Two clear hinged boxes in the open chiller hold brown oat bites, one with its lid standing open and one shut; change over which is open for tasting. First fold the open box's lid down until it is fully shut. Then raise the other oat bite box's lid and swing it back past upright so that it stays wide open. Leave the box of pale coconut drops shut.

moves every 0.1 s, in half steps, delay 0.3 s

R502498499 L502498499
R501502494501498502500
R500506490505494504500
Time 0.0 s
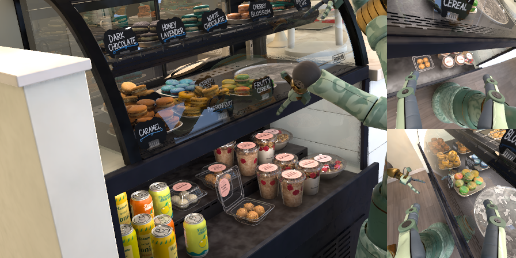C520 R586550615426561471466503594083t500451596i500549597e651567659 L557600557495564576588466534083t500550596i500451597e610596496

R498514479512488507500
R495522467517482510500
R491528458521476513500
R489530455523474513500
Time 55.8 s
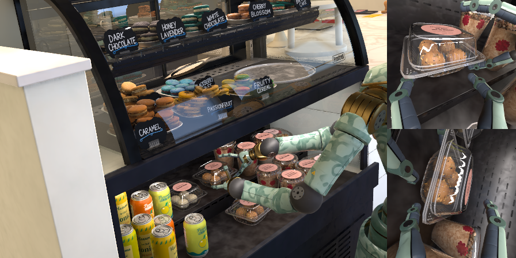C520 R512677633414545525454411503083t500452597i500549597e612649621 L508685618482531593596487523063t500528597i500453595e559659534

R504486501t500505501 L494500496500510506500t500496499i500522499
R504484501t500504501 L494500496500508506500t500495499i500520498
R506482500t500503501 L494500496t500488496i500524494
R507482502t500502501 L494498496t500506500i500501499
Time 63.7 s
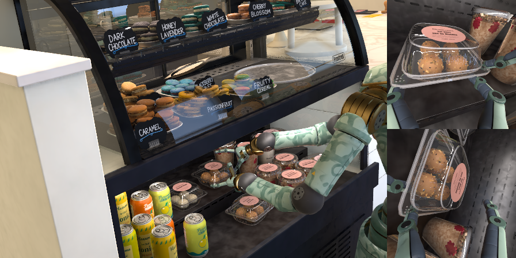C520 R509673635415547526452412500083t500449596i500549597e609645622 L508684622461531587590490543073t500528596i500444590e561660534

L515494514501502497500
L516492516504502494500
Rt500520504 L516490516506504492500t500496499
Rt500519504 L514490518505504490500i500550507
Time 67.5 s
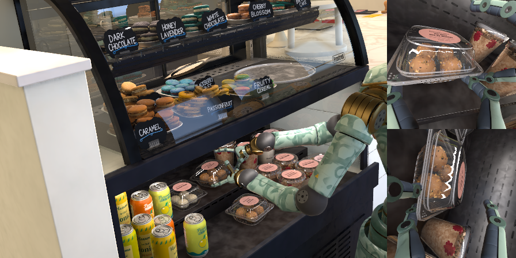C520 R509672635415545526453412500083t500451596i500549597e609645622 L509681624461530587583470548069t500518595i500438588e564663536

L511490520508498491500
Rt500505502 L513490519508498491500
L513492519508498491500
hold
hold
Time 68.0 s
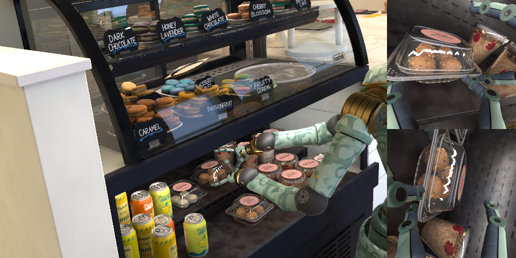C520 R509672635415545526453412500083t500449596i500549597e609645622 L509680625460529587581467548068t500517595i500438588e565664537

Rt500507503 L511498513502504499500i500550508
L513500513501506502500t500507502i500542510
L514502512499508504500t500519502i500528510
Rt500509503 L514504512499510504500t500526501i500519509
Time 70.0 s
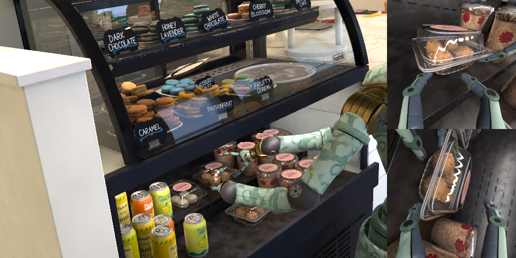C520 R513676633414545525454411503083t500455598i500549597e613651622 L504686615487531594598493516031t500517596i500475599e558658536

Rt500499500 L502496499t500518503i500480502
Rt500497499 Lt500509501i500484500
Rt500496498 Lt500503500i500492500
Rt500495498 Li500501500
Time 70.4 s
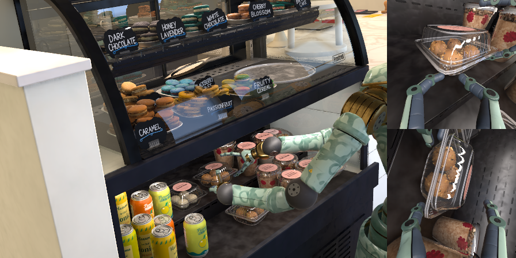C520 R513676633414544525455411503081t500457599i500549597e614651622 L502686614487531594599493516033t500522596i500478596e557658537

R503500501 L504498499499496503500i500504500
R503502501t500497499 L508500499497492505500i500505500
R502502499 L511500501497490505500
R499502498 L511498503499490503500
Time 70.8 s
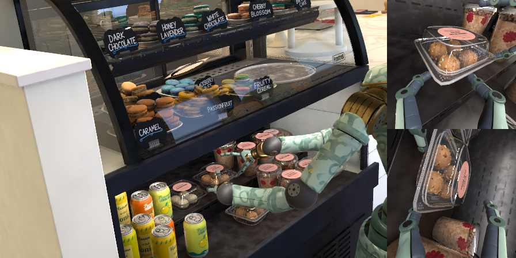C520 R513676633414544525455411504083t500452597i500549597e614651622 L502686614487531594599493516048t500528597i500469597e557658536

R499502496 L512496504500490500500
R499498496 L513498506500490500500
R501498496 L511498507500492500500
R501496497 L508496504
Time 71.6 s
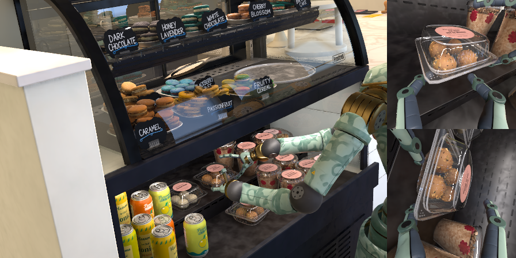C520 R512677633414544525455411504083t500449596i500549597e613650621 L505686615475532592596496527047t500528597i500470596e559658532

R508498504495508504500 L501498497
R508498506493510504500i500488500 L499498496i500506500
R506498506492508502500t500501500 L499498496i500506500
R506498504494506502500t500501500i500491500 L499496498
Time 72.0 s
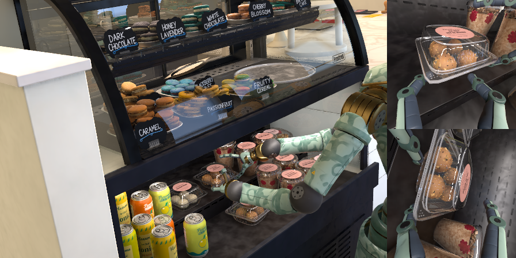C520 R513677633414544526456410506083t500450596i500549597e613651620 L505686615475532592596496527046t500528597i500471597e559659532

R505498503496506501500t500507502i500496502
R505500503496506501500t500522502i500480500
R505500503497506503500t500531500i500465495 Li500502499
R504500501497504503500t500528498i500466492e497494505 Li500501499
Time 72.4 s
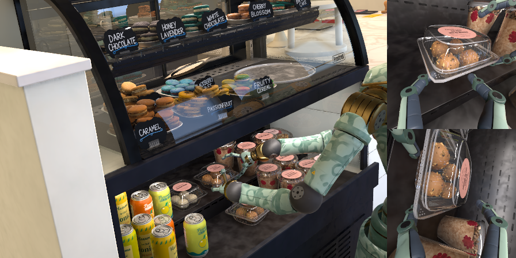C520 R513677634415544529458410512075t500452597i500538598e613651619 L504686615476532592596496527042t500528597i500475597e559658532

R504502499496504501500t500495497i500515498e496492508
R504502501496506501500t500488498i500526499e494494502 L504498501
R502502499495506504500t500484498i500527500 Li500506500
R502502499495504504500t500492498i500513498
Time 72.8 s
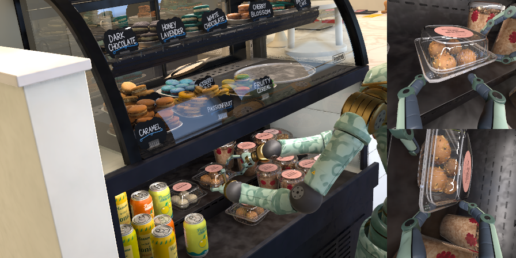C520 R514678635415543531460410516027t500475597i500513596e613651620 L504686615475532592596496527047t500528597i500470597e559658532

R504502501496504501500i500502500 Li500504500
R504502501498504501500i500498500
hold
R501498497t500501500 Li500502500
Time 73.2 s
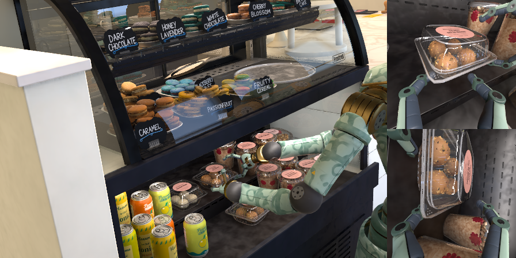C520 R514679635416543533462410520068t500460595i500539596e613651619 L504686615475532592596496527043t500528596i500474597e559658532

Rt500502501 Li500501500
hold
Rt500503501 Li500501500
Rt500503501
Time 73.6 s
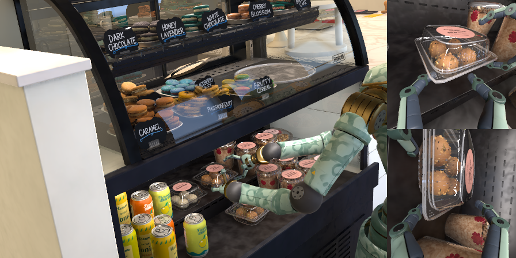C520 R514680634416543533462410521066t500460595i500537596e612651618 L504686615475532592596496527043t500528597i500474597e559658532

R504498501500502500500t500503501 L502498499i500501500
R505498503501504502500t500503501 L499498496
R504498505501506502500
R504496507500506500500t500502500e494490506 L501496496
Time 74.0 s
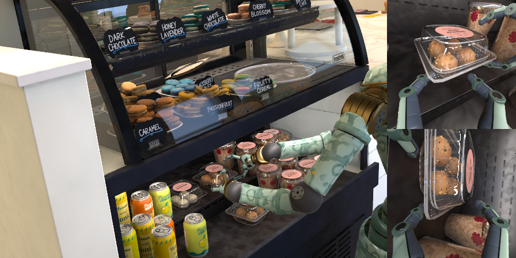C520 R514680635416543534462410521064t500462596i500537596e612651618 L504686615475532592596496527044t500528597i500473597e559659532

R503494508498506501500e492488509 Li500499500
R500492506501506502500t500499500
L505498503
R501496497t500499500 L506498504
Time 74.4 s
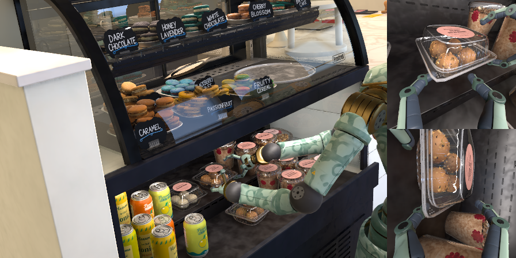C520 R514680636418543537463410522061t500465597i500537596e612650619 L504686614475532592596496527043t500528597i500474597e559658532

R501496497 L506498504
L506496504
R501496497499500503500
R503494497497502505500 L503494501502502499500
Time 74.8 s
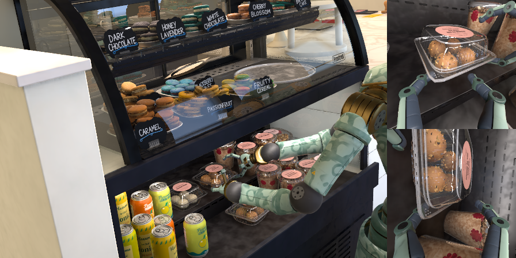C520 R513679636418542539464409522062t500463597i500537596e611649618 L504686615475532592596496527044t500528597i500473597e559659532

R505492496496502508500 L498492501501506497500
R507492496497502509500 L496490499501508497500i500503500
R507490496497502509500 L494490500501508497500i500504500
R507490496495502510500 L494488500501508496500
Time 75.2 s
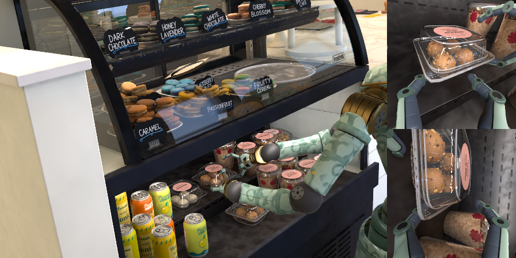C520 R513678636417540539467409524063t500463597i500537596e611650618 L504685615477531592597495525047t500528597i500470597e559658533

R505492496495502510500 L496490499501508496500i500505500
R505494496497502509500 L496492499501508497500
R505496496498502507500t500501499 Li500505500
hold
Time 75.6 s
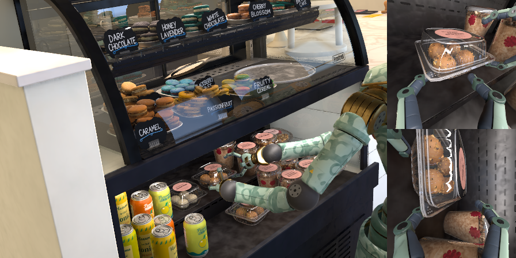C520 R514677635415535539474407527063t500463597i500537596e613652618 L502684615484531594598492520046t500528596i500471597e557657535

Rt500501500 Li500505500
R504496499
Li500506500
hold
R502496499 L505498503498496501500
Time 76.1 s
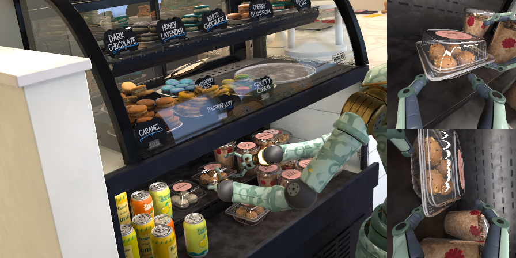C520 R514677634414533540477407528062t500463596i500537596e613653617 L502684615486531594598491518045t500528597i500472597e557657536

L510498505499490503500
R499494498 L517498507499484503500
R497492499 L520498510501484502500i500507500
L521496512500486500500i500510500
R497492497 L519496513500488500500i500514500
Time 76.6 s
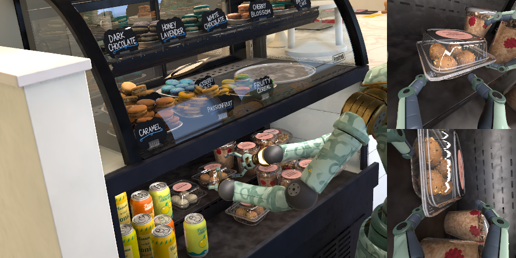C520 R514677634414533540477407528062t500463596i500537596e613652617 L503684615481531593597492523047t500528597i500470597e558657533

R497492497 L520496515500490500500i500519500
R497490497 L522498516500492500500i500523500
R496490495 L523498518502496499500i500528500
R496490493t500503501 L523496518i500534500
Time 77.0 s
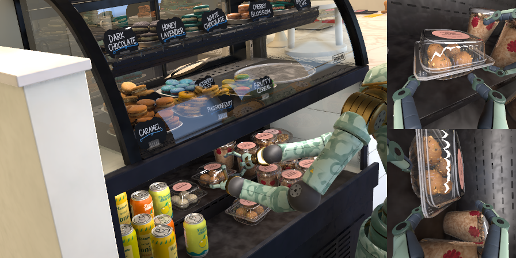C520 R513677635415534540476407527063t500462596i500537596e612651617 L505683617470531590594493533058t500528597i500459596e557656530

L520496517501502497500i500539499
Rt500504501 Li500545498
L514498510i500550496e496498508
Rt500505501 Li500553494
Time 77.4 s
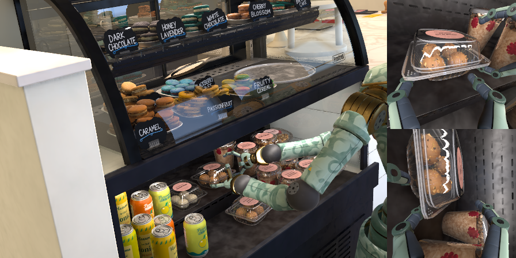C520 R513676635415534540475407527064t500461596i500537596e612650617 L508683619467531589593493537067t500528597i500450593e556655530

Rt500506501 L514498510t500499500
hold
R496488489
Rt500506501 Li500551494
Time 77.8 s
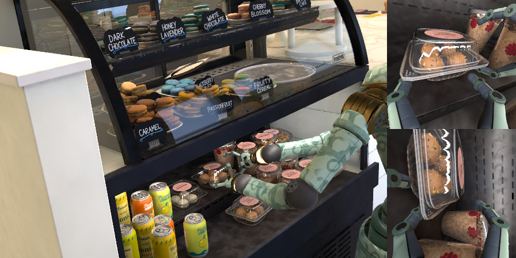C520 R513676636415534540475407526065t500461596i500537596e612650617 L508683619466531589592492537066t500528596i500451593e556654529

R496488487t500507501 L515498514501502497500
L518498517501500496500
R497488484 L521496520501498496500
R496488482 L522494522503498495500
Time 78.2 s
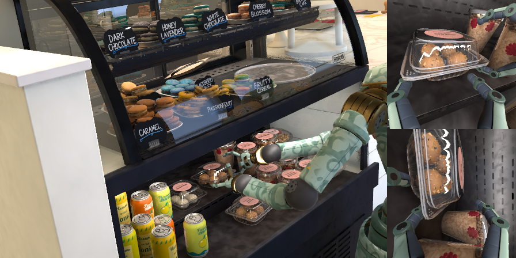C520 R513676636415534540475407526064t500462596i500537596e612650617 L508683619466531589592492538065t500527596i500451593e556654529

R494488481t500506500e489488499 L525496523503500495500
L522496522503500495500
Rt500507500
hold
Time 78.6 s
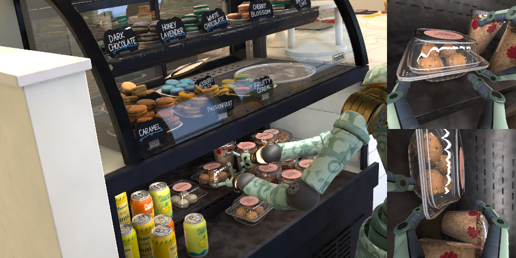C520 R513677635416535541474407526063t500463597i500537596e611650618 L508683620463531587590490542069t500527596i500447591e558657531

R494486483
hold
hold
L520498517503504495500
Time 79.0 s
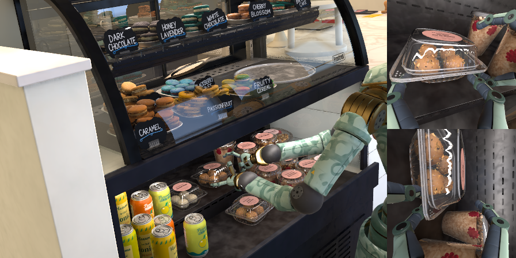C520 R513677635416535541474407526063t500463596i500537596e611650618 L509683621462531587590489543073t500527596i500443590e560659532

R494486483 L521496518505504490500
L521494518507504489500
R492486482t500508501 L521494518505504490500
L520496517504504492500t500504501i500537509
Lt500494500i500544508
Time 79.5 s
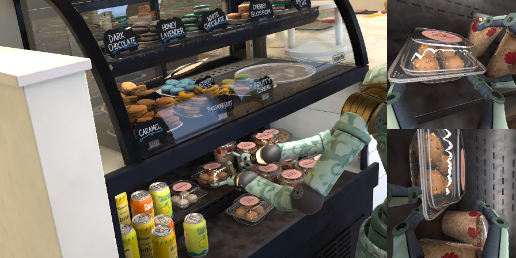C520 R513677635416535541474407525063t500463596i500537596e611650618 L509682622462531587589485544074t500527596i500442590e560659532

Lt500483497i500556505
Rt500506501 Li500557507
Lt500490497
Rt500505501 Lt500498500
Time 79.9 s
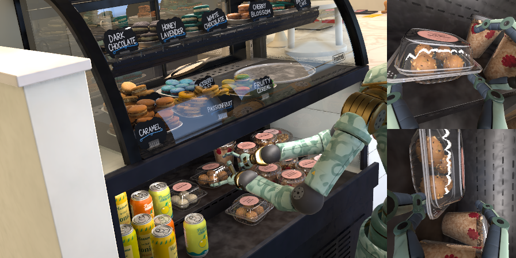C520 R512677635416535541474407526061t500465596i500537596e611649618 L509682622463531587588483544073t500521596i500437587e560659532

Lt500501501
hold
Rt500504500
hold
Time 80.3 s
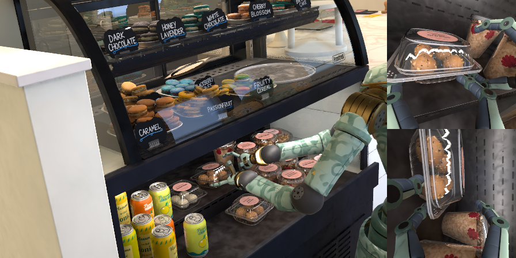C520 R512677635416535541474407526061t500465597i500537596e611649618 L509682622463531587588483544064t500512595i500437587e560659532

hold
Rt500504500
L516498516503504497500
R496488482t500504500 L516496516504504492500
R496488480 L518494517505504490500
R493488479t500503500 L518492517507504489500
R493488479 L518492517509504489500
R493488479t500502501
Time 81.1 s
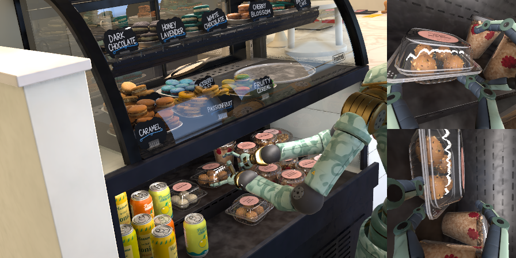C520 R512677635416534541474407526061t500465596i500537596e611649618 L509681622463531588588481544064t500513595i500437587e560659532

Rt500503501
hold
hold
R494488481 L518496517504504494500
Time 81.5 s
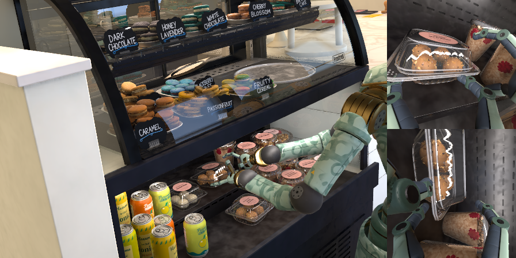C520 R512677634416535541474407525063t500463596i500537596e610649617 L509680622464530588587477543065t500513595i500437587e560659532

L518496517506502492500
R493488479 L517494520505500490500
L519494519505502490500
R496488480t500501501 L519496519
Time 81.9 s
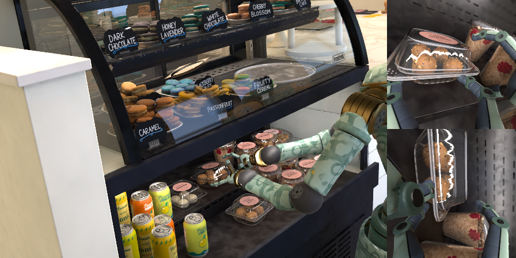C520 R512677634416535541474407525061t500464596i500537596e610649617 L509680622464529588586475544065t500512595i500437587e560659532

Rt500500501 Li500558508
Rt500499500 L518498517504504494500
R494488481t500498500
hold
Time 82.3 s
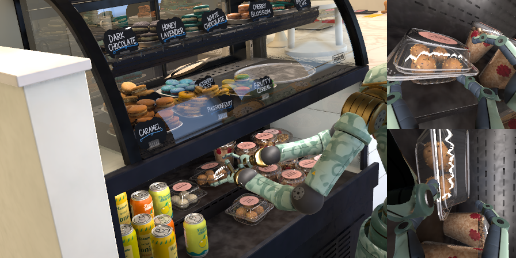C520 R512678634416535541474407525059t500467597i500537596e610649617 L509680623463530588585473545065t500512595i500436587e560659533

Rt500497500
hold
Rt500496500 L517494520506502494500
R495490478t500496500e491488497 L517494520506500492500
Rt500495500 L517494520507498489500
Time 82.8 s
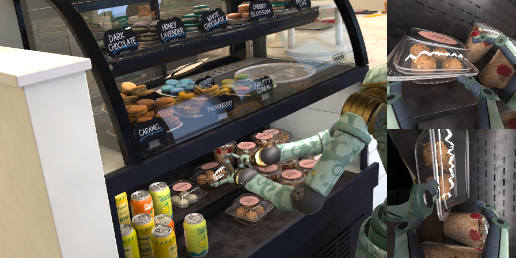C520 R512678634416535541474407525060t500466596i500537596e610648617 L509680623463530588585473545065t500512595i500436587e560659533

R495492478t500493500 L516492522507500489500
Rt500492500
R493490479t500490499 Li500558508
Rt500488499 L517496520506502494500
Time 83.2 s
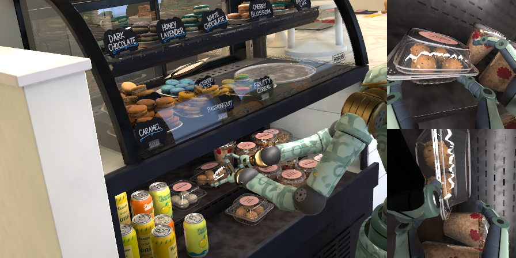C520 R512678634416534541474407525057t500469597i500537596e610648618 L509679623461530587583470547065t500511595i500436586e562661534

Rt500487499
Rt500486499
Rt500485498
Rt500484498 L517492520511504494500
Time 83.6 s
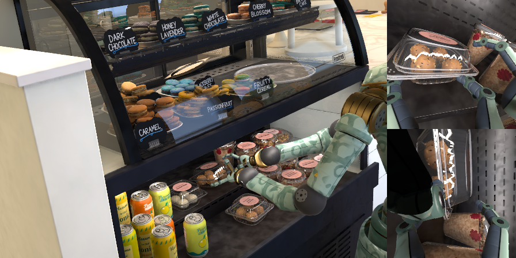C520 R512678634416534541474407525057t500469597i500537596e609647617 L509679623461530587583470548065t500511594i500435586e563662534

R496492476t500484497 L517492520515502495500
Rt500483497 L516490518520502496500
R497492478t500484497 L516492518518502496500
Rt500500501i500497501 L516498516511502494500
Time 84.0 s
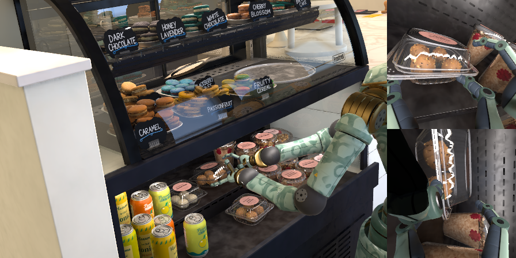C520 R512678634416534541474407525060t500466597i500537596e610647617 L509679623460527588583469547065t500512595i500435586e562661534

R496490482t500513504i500491502 Li500556506
Rt500523504i500481501
Rt500532502i500467497
Rt500539499i500457491
